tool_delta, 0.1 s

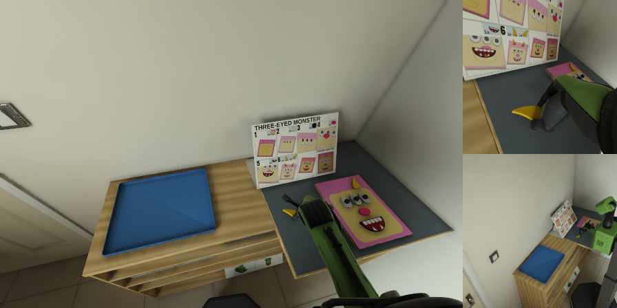R 259 652 312, -16 99 5, 70 8 71, 19, tips 15 20 125, 15 66 126, 7 44 67, -10 41 59. Base. Head -7 46. Camera 709, 0 72 70, 100 0 0

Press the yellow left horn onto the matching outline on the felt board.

R501500500500500500485t500507499i501493499m500500500r500500500 B500500473
